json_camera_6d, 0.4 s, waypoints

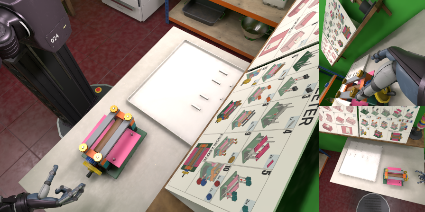R -264 208 641, 53 -75 40, 84 52 -13, 81, tips 12 -9 104, 20 87 105, 5 88 106, -8 34 55, -18 33 50. Base. Camera 802, -4 -48 -88
{"arm": {"position": [-0.264, 0.208, 0.641], "rotation": [0.113, -0.408, -0.906, 0.841, 0.524, -0.132], "gripper": 0.081, "thumb": [0.012, -0.009, 0.104], "index": [0.020, 0.087, 0.105], "middle": [0.005, 0.088, 0.106], "ring": [-0.008, 0.034, 0.055], "little": [-0.018, 0.033, 0.050]}, "base": [0.000, 0.000, 0.000]}

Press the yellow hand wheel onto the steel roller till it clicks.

{"done": true}
